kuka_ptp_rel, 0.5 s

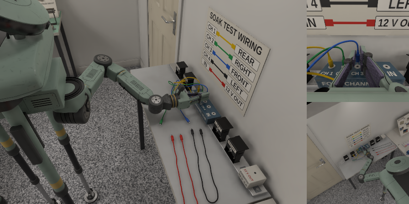R joints -73 87 106 131 18 -61 79, 816 50 97, 100 1 0, 1 -100 0, 10. Torso joints 575. Base. Camera 375 -657 756, 19 73 -66, 97 -26 -1

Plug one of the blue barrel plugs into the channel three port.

PTP_REL {A1 -0.05, A2 -1.51, A3 1.67, A4 -0.80, A5 2.40, A6 0.29, A7 -0.48}
GRIP(0.0)
